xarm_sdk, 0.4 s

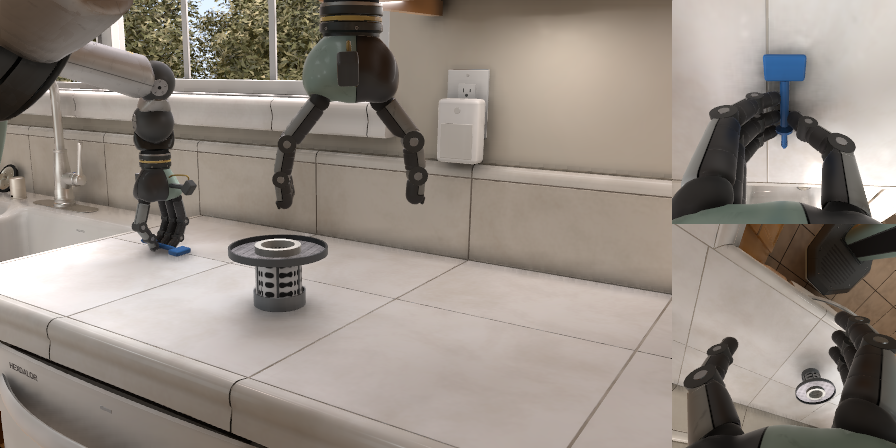R 405 -271 238, -1 0 -100, -69 72 0, 112, tips 0 -65 145, 23 64 147, 0 64 147, -23 63 146. L 634 423 20, -1 0 -100, -99 -12 1, 6, tips 0 13 143, 23 -13 146, 0 -11 145, -23 -13 146. Base. Camera -108 -717 357, 72 65 -22, 67 -74 0
right.set_servo_cartesian([405.1, -271.1, 237.8, 179.8, -0.4, -136.3])
right.set_gripper_position(752)
right.move_thumb(0.0, -65.1, 145.1)
right.move_index(23.0, 64.0, 146.7)
right.move_middle(0.0, 64.1, 146.7)
right.move_ring(-23.0, 63.4, 146.4)
left.set_servo_cartesian([633.7, 422.7, 20.2, 179.5, 0.3, -82.9])
left.set_gripper_position(41)
left.move_thumb(0.0, 12.7, 143.2)
left.move_index(23.0, -12.7, 145.5)
left.move_middle(0.0, -11.2, 145.4)
left.move_ring(-23.0, -13.0, 145.7)
base.move(0.0, 0.0, 0.0)

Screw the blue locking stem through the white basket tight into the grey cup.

right.set_servo_cartesian([415.7, -186.1, 244.6, 179.6, -0.3, -102.7])
right.set_gripper_position(565)
right.move_thumb(0.0, -52.8, 145.1)
right.move_index(23.0, 46.8, 146.7)
right.move_middle(0.0, 46.8, 146.7)
right.move_ring(-23.0, 45.5, 146.3)
left.set_servo_cartesian([611.4, 380.7, 64.5, 177.8, -11.0, -84.7])
left.set_gripper_position(0)
left.move_thumb(0.0, 5.2, 140.2)
left.move_index(23.0, -9.0, 144.2)
left.move_middle(0.0, -8.2, 144.3)
left.move_ring(-23.0, -7.6, 143.7)
base.move(0.1, 0.0, 0.0)
